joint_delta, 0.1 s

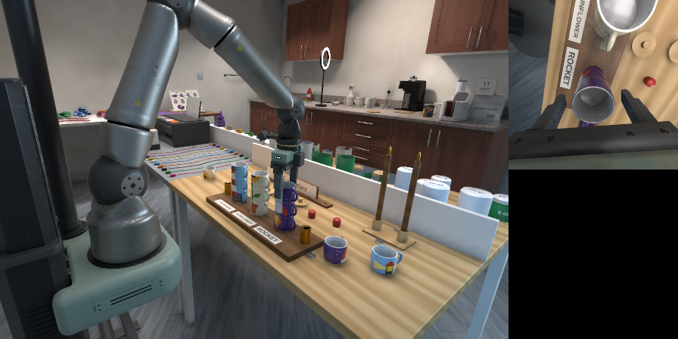R joints -16 19 -28 118 12 46 50, 462 -58 148, 0 0 -100, 93 36 0, 84. Torso joints 496. Base. Camera -58 -618 455, 56 77 -31, 81 -58 1

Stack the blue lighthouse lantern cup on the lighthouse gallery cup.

R507477488465481555500500
